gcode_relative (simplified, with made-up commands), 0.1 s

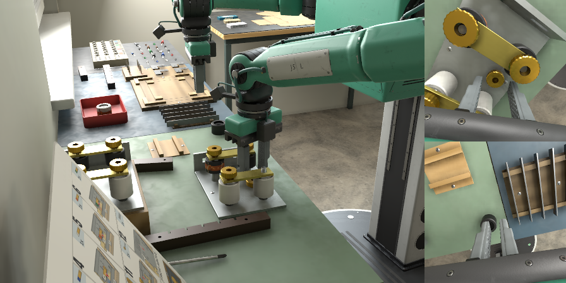R 496 -134 122, 0 1 -100, -19 -98 -1, 15. L 502 195 46, 0 0 -100, -96 -29 0, 40. Base. Camera 879 964 504, -32 -85 -42, -93 37 -3

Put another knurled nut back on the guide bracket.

T2 G91 G1 X0.0 Y-0.3 Z-5.6
